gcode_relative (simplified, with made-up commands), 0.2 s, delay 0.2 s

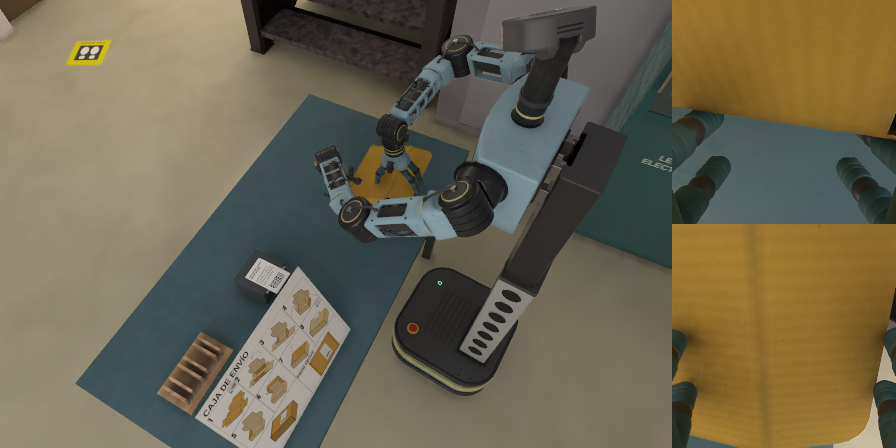R 343 -19 938, -16 -3 -99, -98 -13 17, 112, tips 18 -65 131, 19 66 131, -19 67 131, -19 -66 131. L 528 35 844, 4 -31 -95, -12 94 -31, 69, tips 18 43 131, 19 -43 131, -19 -43 131, -19 42 131. Base. Camera -34 831 2121, 32 -43 -84, -83 -55 -4

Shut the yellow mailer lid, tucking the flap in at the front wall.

T1 G91 G1 X2.5 Y-0.1 Z-3.2 A0.7 B-4.3 C0.0 S97.9
T1 M100 (thumb) 0.0 5.9 2.0
T1 M100 (index) 0.0 -8.1 3.3
T1 M100 (middle) 0.0 -8.8 3.0
T1 M100 (ring) 0.0 8.8 2.9
T2 G91 G1 X0.0 Y0.0 Z0.0 A0.0 B0.0 C0.0 S69.1
